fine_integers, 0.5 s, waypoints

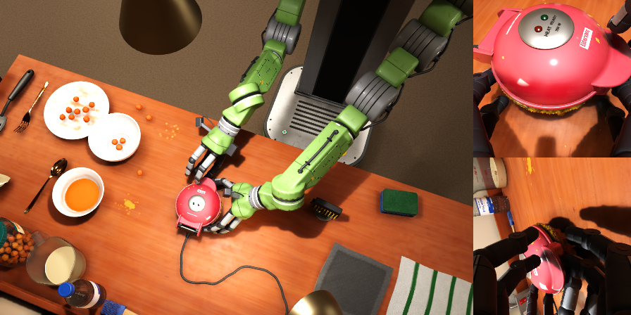R 624 -281 829, 77 -28 -57, -54 20 -82, 28, tips 18 -22 147, 18 22 146, -18 22 146, -18 -22 146. L 687 -212 788, 24 -71 -66, -95 -30 -3, 112, tips 18 64 147, 18 -64 147, -18 -61 147, -18 64 147. Camera 954 -39 1956, -34 -13 -93, -35 94 0
62426,-28129,82916,-13724,19667,-10204,2799,1843,-2188,14663,1842,2211,14631,-1842,2212,14631,-1842,-2208,14633,68658,-21247,78809,20048,-14890,9380,11204,1827,6406,14668,1842,-6398,14650,-1842,-6131,14728,-1842,6427,14660

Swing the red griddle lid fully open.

62823,-28160,83246,-13816,19689,-10239,2772,1843,-2142,14622,1842,2225,14638,-1842,2225,14638,-1842,-2221,14640,68668,-21350,78620,20074,-14917,9402,9704,1840,6338,14696,1842,-6092,14730,-1842,-6103,14730,-1842,6112,14736
